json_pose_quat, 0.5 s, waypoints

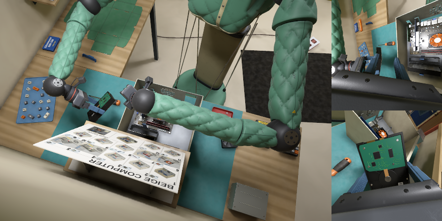R 801 -183 226, -28 69 -66, 25 72 65, 101. L 701 -66 323, -9 -62 -78, 2 78 -62, 42. Base. Camera 901 297 1138, -28 -22 -93, -60 80 -1
{"right": {"position": [0.801, -0.183, 0.226], "rotation": [0.180, -0.065, -0.910, -0.369], "gripper": 0.101}, "left": {"position": [0.701, -0.066, 0.323], "rotation": [0.041, -0.023, -0.944, 0.328], "gripper": 0.042}, "base": [0.000, 0.000, 0.000]}

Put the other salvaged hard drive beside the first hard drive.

{"right": {"position": [0.738, -0.147, 0.246], "rotation": [0.175, 0.012, -0.888, -0.425], "gripper": 0.091}, "left": {"position": [0.719, -0.085, 0.319], "rotation": [0.075, 0.033, -0.938, 0.338]}}
